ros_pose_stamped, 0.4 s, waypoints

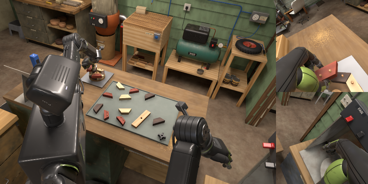R 490 -198 430, 0 0 -100, 100 0 0, 96, tips 15 -12 123, 21 106 124, 4 106 125, -13 107 122, -28 104 102. L 113 823 81, 12 21 -97, 84 -54 -1, 13, tips 15 -28 124, 15 -67 125, 7 -45 63, -10 -43 56, -22 -41 51. Base. Camera 185 -458 991, 18 72 -67, 98 -19 7
right_pose: {position: {x: 0.4902, y: -0.1978, z: 0.4296}, orientation: {x: -0.707, y: -0.707, z: 0.001, w: 0.001}}
right_gripper: {position: 0.0960}
right_thumb: {thumb_x: 0.0149, thumb_y: -0.0120, thumb_z: 0.1231}
right_index: {index_x: 0.0211, index_y: 0.1056, index_z: 0.1242}
right_middle: {middle_x: 0.0039, middle_y: 0.1063, middle_z: 0.1253}
right_ring: {ring_x: -0.0125, ring_y: 0.1067, ring_z: 0.1216}
right_little: {little_x: -0.0282, little_y: 0.1043, little_z: 0.1022}
left_pose: {position: {x: 0.1127, y: 0.8226, z: 0.0813}, orientation: {x: -0.870, y: -0.477, z: -0.105, w: 0.064}}
left_gripper: {position: 0.0134}
left_thumb: {thumb_x: 0.0152, thumb_y: -0.0276, thumb_z: 0.1243}
left_index: {index_x: 0.0148, index_y: -0.0671, index_z: 0.1248}
left_middle: {middle_x: 0.0068, middle_y: -0.0449, middle_z: 0.0631}
left_ring: {ring_x: -0.0100, ring_y: -0.0429, ring_z: 0.0557}
left_little: {little_x: -0.0218, little_y: -0.0412, little_z: 0.0507}
base: {forward: 0.0000, left: 0.0000, turn_left: 0.000}

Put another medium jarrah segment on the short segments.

right_pose: {position: {x: 0.4900, y: -0.1979, z: 0.4297}, orientation: {x: -0.707, y: -0.707, z: 0.001, w: 0.001}}
left_pose: {position: {x: 0.1113, y: 0.8223, z: 0.0757}, orientation: {x: -0.870, y: -0.477, z: -0.106, w: 0.063}}
left_gripper: {position: 0.0000}
left_thumb: {thumb_x: 0.0165, thumb_y: -0.0446, thumb_z: 0.1196}
left_index: {index_x: 0.0173, index_y: -0.0512, index_z: 0.1201}
left_middle: {middle_x: 0.0068, middle_y: -0.0450, middle_z: 0.0632}
left_ring: {ring_x: -0.0101, ring_y: -0.0432, ring_z: 0.0556}
left_little: {little_x: -0.0214, little_y: -0.0412, little_z: 0.0506}
